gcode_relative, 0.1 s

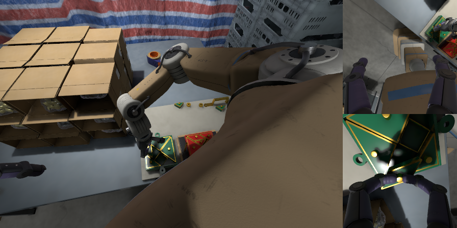R 302 -153 88, 0 0 -100, -49 87 0, 7, tips 0 -13 129, 0 11 130. L 254 129 503, 0 0 -100, 0 -100 0, 126, tips 0 75 146, 0 -74 147. Base. Head -48 56. Camera 64 -53 730, 37 -42 -83, -74 -67 0

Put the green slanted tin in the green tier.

T1 G91 G1 X0.3 Y-0.6 Z-2.4 A0.0 B0.0 C0.0 S0.0
